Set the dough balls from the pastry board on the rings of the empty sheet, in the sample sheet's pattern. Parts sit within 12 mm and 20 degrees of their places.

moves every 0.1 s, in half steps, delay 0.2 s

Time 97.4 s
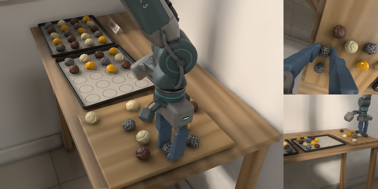C536 R513633379500600500452500588031e457493368

hold
hold
hold
hold
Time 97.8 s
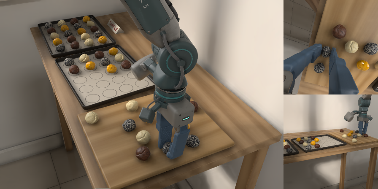C536 R514633379500600500452500588027e457493368

R497470501
R496444505
R484428528
R470438554500500500500
R458456580
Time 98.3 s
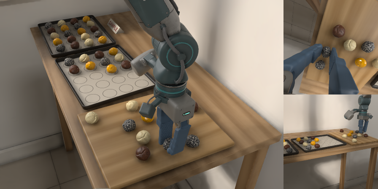C536 R514627379500600500452500588026e455489368

R453474593
R448488599
R449492602
R447496601
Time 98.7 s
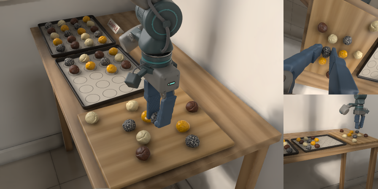C536 R505619392500600500452500588026e448479376

R450496600
R448498599
R448498599
R448498599500500500500
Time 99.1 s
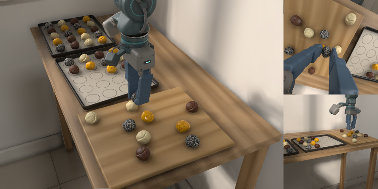C536 R494618412500600500452501588026e442477388

R449498598
R450498598
R450498598
R450498598
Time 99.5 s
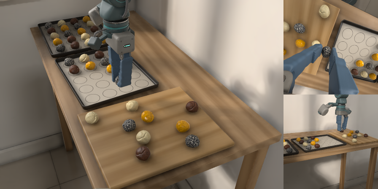C536 R480618434501600499452501588026e433477403

R449500598
R449508598
R452514595
R460526576
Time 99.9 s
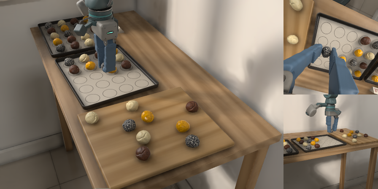C536 R469618453500600499452501588026e426480414

R471532555
R484528528
R493516510
R498504499
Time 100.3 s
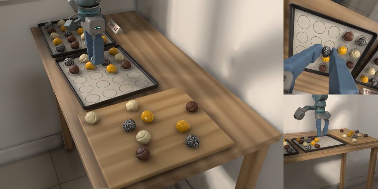C536 R460623466500600499452501588026e422485421

hold
hold
hold
hold
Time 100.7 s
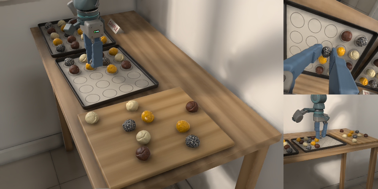C536 R460626468500600500452500588026e422487422

R500496496
R501496494
hold
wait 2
R498520499
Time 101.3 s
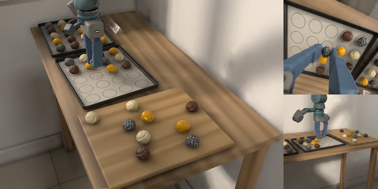C536 R460626467500600500452500588026e422487422

R498540499
R497546497
R499530497
R499516497
R498506499500500500512
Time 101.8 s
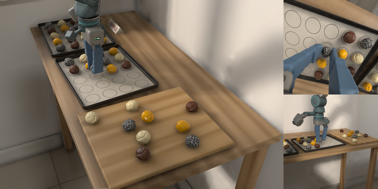C536 R460632468500600500452500588026e424492424

R498502499
hold
hold
R499496497
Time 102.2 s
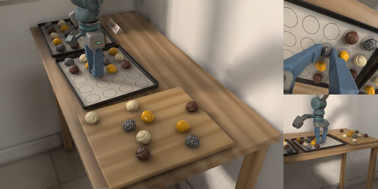C536 R460635468500600500452500588032e424494424

hold
hold
hold
R498470499
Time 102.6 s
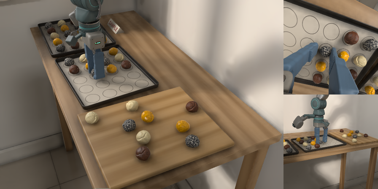C536 R460635468500600500452500588038e424494424

R497442497
R498422475
R498428445500500500505
R500444415
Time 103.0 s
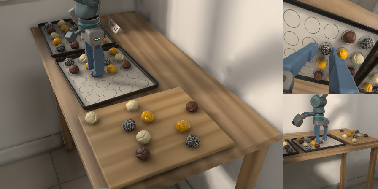C536 R460630468500600500452500588038e423490423

R499464397
R496480389
R497488387
R495494387
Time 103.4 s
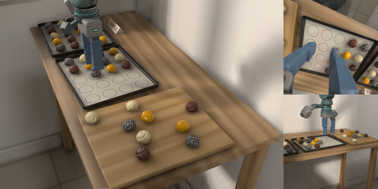C536 R461619453500600500452500588043e423477414

R495498387
R495504387
R498508390
R496514404
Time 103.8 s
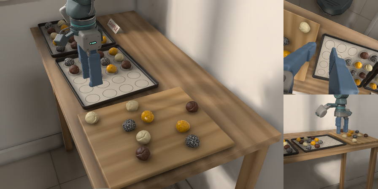C536 R462618431500600500452500588043e427470403

R497518427
R497518457
R498514480
R498506495
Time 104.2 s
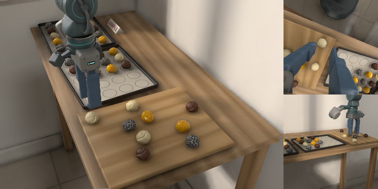C536 R463621412500600500452500588043e433469393

hold
hold
hold
hold
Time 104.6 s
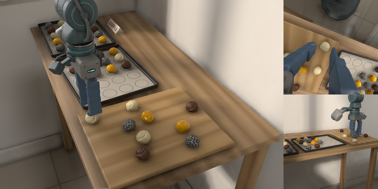C536 R463623409500600499452500588043e435470392

hold
R500498500
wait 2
R498498499
hold
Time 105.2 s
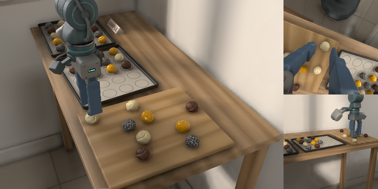C536 R464623409500600499452501588043e435470393

R498502499
R498520499
R498540499
R497544497
R499532497
R500516496
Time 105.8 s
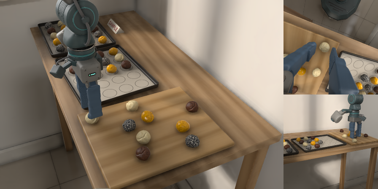C536 R464627409500600499452501588043e437473394

R500508496501500498480
R500502496
R500500496
hold
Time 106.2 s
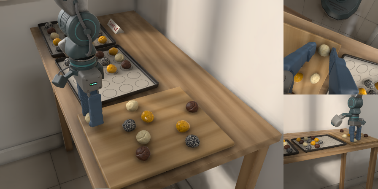C536 R464632409500600499452501588043e439477395

hold
R498496499
hold
hold
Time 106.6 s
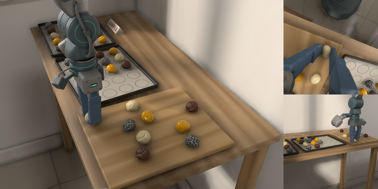C536 R464633408500600500452501588027e439478395

hold
hold
R498470499
R498444504
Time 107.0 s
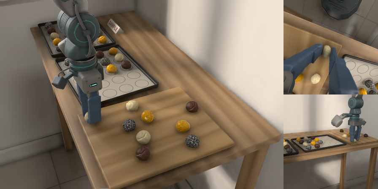C536 R464633408501600500452501588026e439478395

R493432525
R486442553
R482458582
R480474596
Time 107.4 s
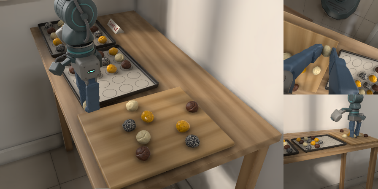C536 R463623411501600500452501588026e435471393

R477488601
R477494603
R477498603
R477502601502500501500
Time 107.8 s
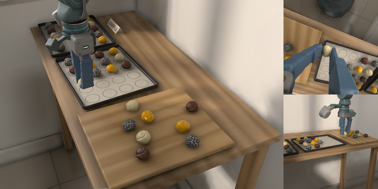C536 R457618430501600499452501588026e426468402

R478508600
R478514595
R481526579
R486532557
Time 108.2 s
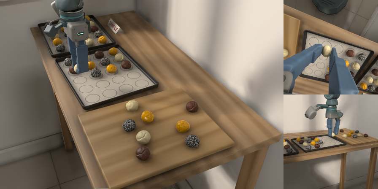C536 R451620451500600499452501588026e420473414

R493526530
R496514509
R498504499
hold
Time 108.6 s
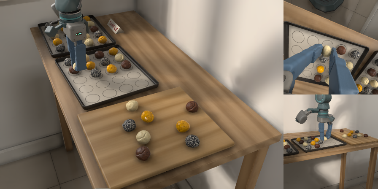C536 R448625461500600499452501588026e417480421

hold
hold
R496520498
R496540500
R496544500
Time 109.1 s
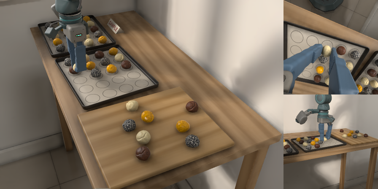C536 R448626461500600500452500588026e418481422

R499530502
R498516499
R499508497500500500512
hold
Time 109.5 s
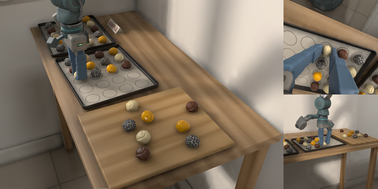C536 R448634462500600500452500588026e419487424

hold
hold
hold
hold
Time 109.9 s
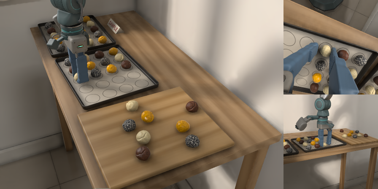C536 R448635462500600499452500588038e419488425

hold
R498470499
R499442497
R510422476501490498500
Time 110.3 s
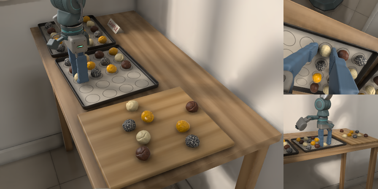C536 R448635462500600499452500588038e419488425

R526426446500480500505
R541444415502476501500
R545464397502476501500
R543484388500476500500
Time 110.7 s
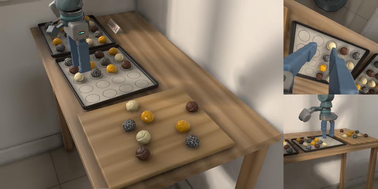C536 R451621456500600500445500583043e418477419

R539492386497474501500
R533496384497474501500
R528496381500476500500
R522498381500476500500
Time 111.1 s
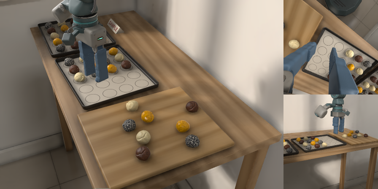C536 R464618436500600500431500572043e426472406

R518498379498476499500
R514498379498476499500
R509498380498476499500
R503502379500474500500
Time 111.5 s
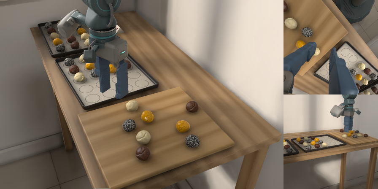C536 R478618415500600500419500559043e435471393

R499508384500474500500
R494516399498478499500
R490520424497484501500
R492520457497490501500
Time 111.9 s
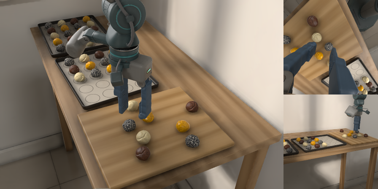C536 R491619395500600501410499544043e443473380

R496512483
R499506497498498499500
hold
hold
